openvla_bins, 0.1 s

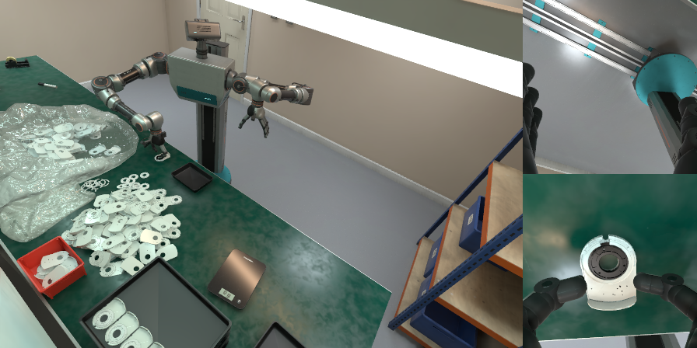R -602 -119 1588, -14 73 67, -78 -49 38, 39, tips 0 -29 130, 23 102 130, 0 28 132, -23 101 131. L -41 -240 1452, -14 74 66, -96 -27 10, 126, tips 0 76 145, 23 -74 147, 0 -74 147, -23 -74 147. Base. Camera 1833, 14 -74 -66

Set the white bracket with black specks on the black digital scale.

128 128 128 128 128 128 193 128 115 131 128 121 132 128 142 130 128 119 132 128 128 128 128 128 128 255 128 128 128 128 128 128 128 128 128 128 128 128 128 128 128
